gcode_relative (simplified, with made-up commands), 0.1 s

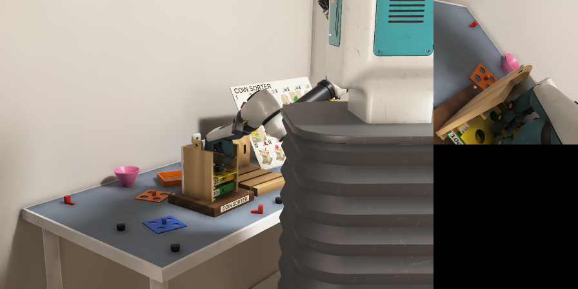R 269 -455 108, 6 -22 -97, 89 -44 15, 3, tips 14 38 124, 24 54 126, 6 58 126, -10 41 60, -22 40 54. Base. Camera 276 931 516, 0 -97 -24, -100 0 -1

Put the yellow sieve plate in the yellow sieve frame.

G91 G1 X5.0 Y-4.0 Z-0.1 A0.0 B0.0 C0.0 S0.0
